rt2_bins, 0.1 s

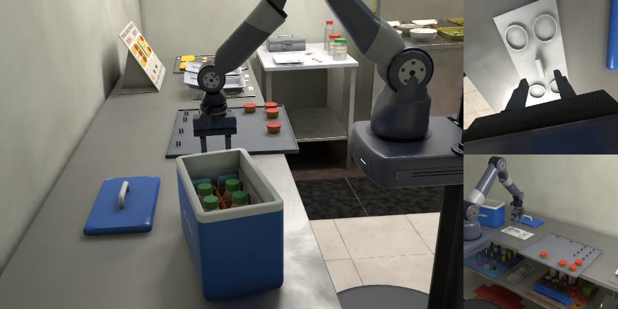R 540 -22 90, 0 0 -100, 100 1 0, 50. Base. Camera 542 1224 629, -3 -92 -39, -100 5 -4

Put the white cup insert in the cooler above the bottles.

0 128 128 123 128 128 128 140 128 128 128
